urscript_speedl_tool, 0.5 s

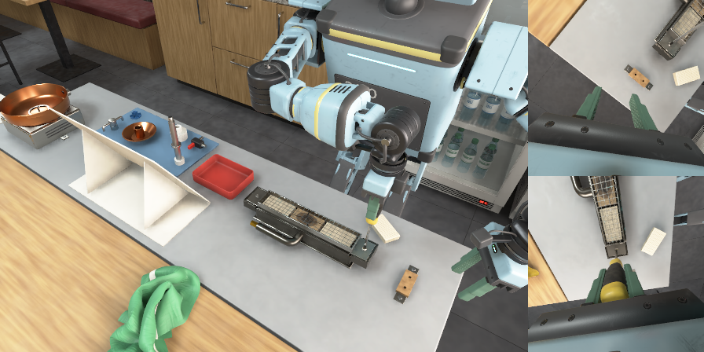R 236 606 565, 0 100 0, 54 0 84, 29. L 383 650 410, -37 93 6, 15 -1 99, 51. Base. Camera 802, -1 67 74, 100 1 0

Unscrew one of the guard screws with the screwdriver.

speedl(in_tool([-0.004, 0.002, 0.000, 0.00, 0.01, -2.23]), a=5) # right
rq_move(254) # right
speedl(in_tool([0.000, 0.000, 0.000, 0.00, 0.00, 0.00]), a=5) # left
rq_move(138) # left
set_base([0.000, 0.000, 0.000])
